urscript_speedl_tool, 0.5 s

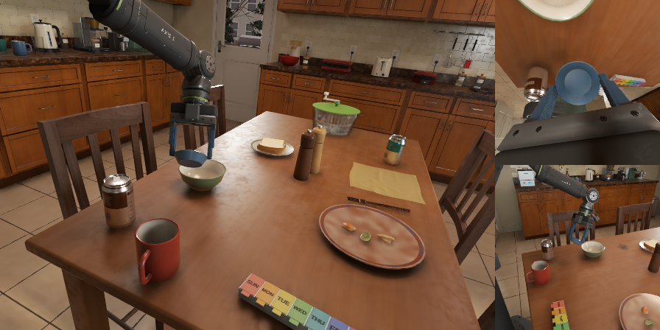R -116 286 672, 1 88 -47, 100 0 1, 82. Camera 451, 4 41 91, 100 -9 0

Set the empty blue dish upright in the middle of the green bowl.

speedl(in_tool([0.207, 0.022, -0.029, 0.01, 0.66, 0.00]), a=5)
rq_move(93)
